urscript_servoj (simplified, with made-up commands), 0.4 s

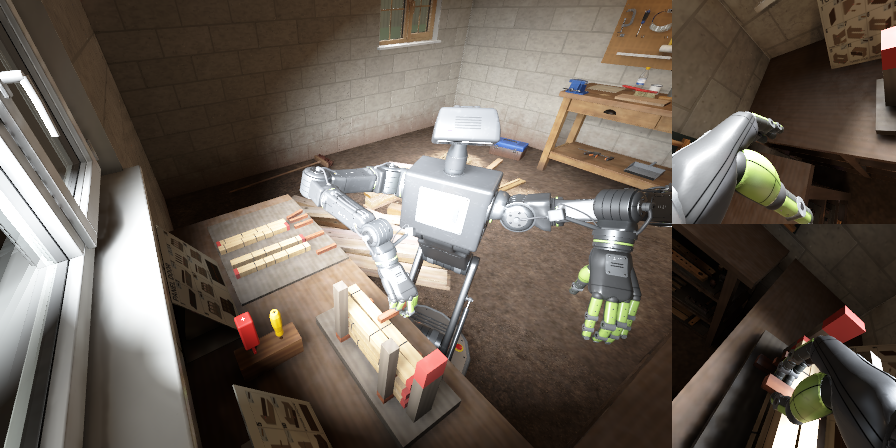R joints 107 27 -100 102 98 -50 11, 456 27 213, -1 -1 -100, 43 90 -2, 11, tips 15 34 124, 24 60 125, 7 60 125, -10 42 56, -22 41 52. L joints 8 110 22 117 95 -81 48, 386 384 360, -1 0 -100, -97 -26 0, 96, tips 15 12 123, 21 -106 124, 4 -106 125, -13 -107 122, -28 -104 102. Torso joints 411. Base. Camera 996 199 896, -66 -46 -59, -55 83 -3
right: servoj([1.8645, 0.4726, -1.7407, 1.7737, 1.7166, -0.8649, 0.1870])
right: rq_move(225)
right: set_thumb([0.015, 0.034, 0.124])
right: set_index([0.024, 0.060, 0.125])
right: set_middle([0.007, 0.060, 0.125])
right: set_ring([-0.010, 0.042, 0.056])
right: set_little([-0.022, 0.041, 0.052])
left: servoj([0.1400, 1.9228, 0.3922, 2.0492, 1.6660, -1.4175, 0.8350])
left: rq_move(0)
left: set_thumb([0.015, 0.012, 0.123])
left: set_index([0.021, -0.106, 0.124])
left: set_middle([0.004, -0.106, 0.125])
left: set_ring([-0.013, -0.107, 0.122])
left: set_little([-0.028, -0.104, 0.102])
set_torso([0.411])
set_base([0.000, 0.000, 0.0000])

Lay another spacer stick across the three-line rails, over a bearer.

right: servoj([1.8268, 0.1998, -1.7240, 1.4751, 1.7332, -0.8668, 0.1645])
right: rq_move(255)
right: set_thumb([0.017, 0.047, 0.119])
right: set_index([0.022, 0.054, 0.123])
right: set_middle([0.006, 0.053, 0.122])
right: set_little([-0.021, 0.041, 0.052])
left: servoj([0.1398, 1.9265, 0.3950, 2.0517, 1.6694, -1.4172, 0.8390])
set_base([0.000, 0.000, 0.0001])
